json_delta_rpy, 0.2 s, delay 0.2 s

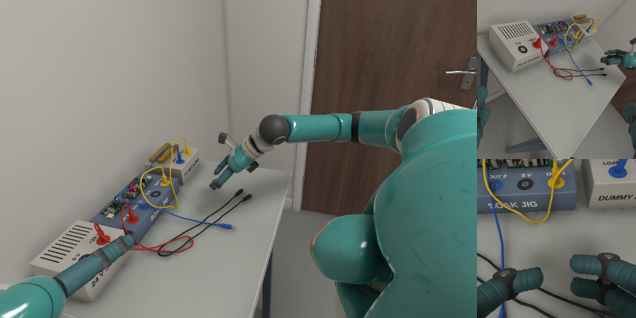R 481 -316 91, 68 2 -73, 2 -100 -1, 22, tips 0 -20 129, 12 19 130, -12 19 130. L 460 172 279, 32 -74 -59, -65 -63 43, 126, tips 0 75 145, 12 -74 147, -12 -74 147. Base. Camera 202 327 574, 27 -82 -51, -96 -29 -3

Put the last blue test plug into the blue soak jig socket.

{"right": {"position": {"x": -19.5, "y": 20.1, "z": -4.2}, "rotation": {"roll": -0.2, "pitch": 12.2, "yaw": -0.4}}}
